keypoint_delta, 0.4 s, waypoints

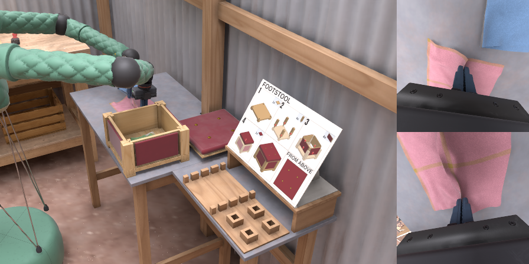R -262 1064 1901, -8 100 -5, 87 10 49, 2. L -348 1062 2050, -8 100 -5, 85 10 51, 2. Base. Camera 1103, 0 53 85, 100 -1 0

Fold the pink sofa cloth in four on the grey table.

R506468503473492485464496481 L507469504462496479471491484 B500500500
